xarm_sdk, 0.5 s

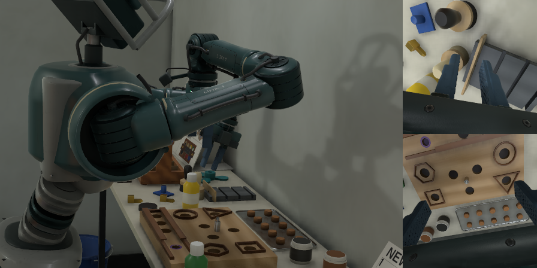R 284 50 259, 0 0 -100, 0 100 0, 110. L 432 413 91, -33 -1 -94, 94 5 -33, 27. Base. Camera -148 -1344 574, 29 93 -21, 96 -29 5
right.set_servo_cartesian([284.2, 49.9, 258.7, -180.0, 0.0, -180.0])
right.set_gripper_position(850)
left.set_servo_cartesian([431.7, 413.0, 90.6, -160.7, -0.3, 93.0])
left.set_gripper_position(207)
base.move(0.0, 0.0, 0.0)

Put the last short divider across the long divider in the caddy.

right.set_servo_cartesian([284.1, 49.9, 258.4, -180.0, 0.0, -180.0])
left.set_servo_cartesian([430.7, 403.5, 80.9, -159.6, -0.2, 89.5])
